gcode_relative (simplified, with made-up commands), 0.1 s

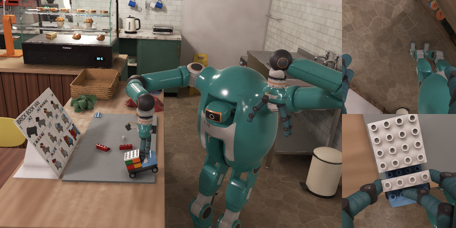R 492 -109 118, -1 -3 -100, -78 -63 3, 39, tips 0 -28 144, 12 46 147, -12 11 141. L 285 320 341, 0 0 -100, 0 -100 0, 126, tips 0 75 145, 12 -74 147, -12 -74 147. Base. Camera 1292 769 807, -68 -62 -39, -69 72 5

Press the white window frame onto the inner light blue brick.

T1 G91 G1 X2.2 Y-1.7 Z-0.7 A0.0 B0.0 C0.0 S24.5
